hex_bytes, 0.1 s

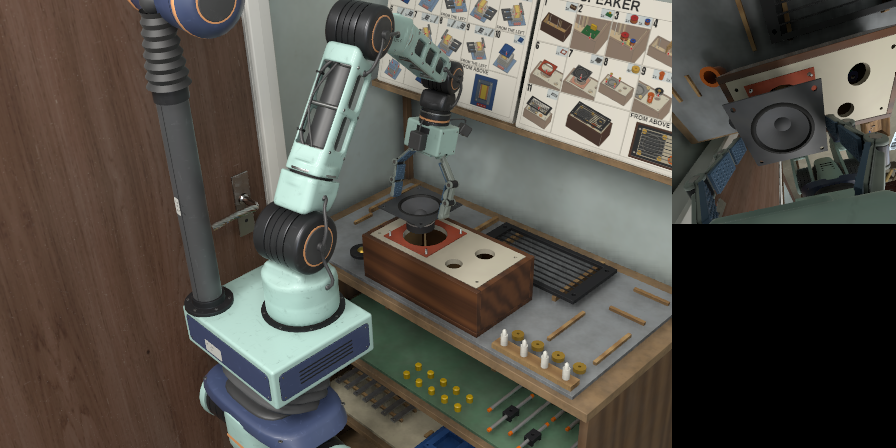R 111 896 1579, -21 96 -16, 66 1 -75, 127. Base. Camera 1090, -4 51 86, 100 7 0

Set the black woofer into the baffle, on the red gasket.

7FF8197F7800800800260800800800
